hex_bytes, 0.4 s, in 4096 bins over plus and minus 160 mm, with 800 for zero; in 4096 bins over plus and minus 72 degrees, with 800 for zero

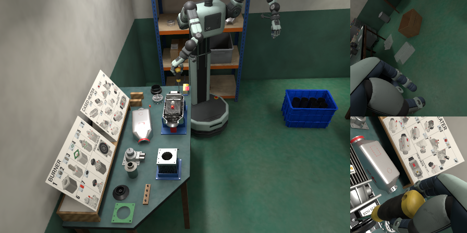R -51 944 1433, 0 100 5, -97 1 -24, 23, tips 12 20 104, 20 58 106, 5 52 104, -8 36 47. L 659 909 1781, 1 100 1, -8 -1 100, 5, tips 13 -26 104, 13 -52 106, 5 -36 63, -9 -34 56. Base. Camera 2060, -5 68 73, 100 7 0

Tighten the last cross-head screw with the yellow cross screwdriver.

82B8128047B27F2279E94800800800800800800800800800800800800800800800800800800EF0800800800800800800800800800800800800800800800
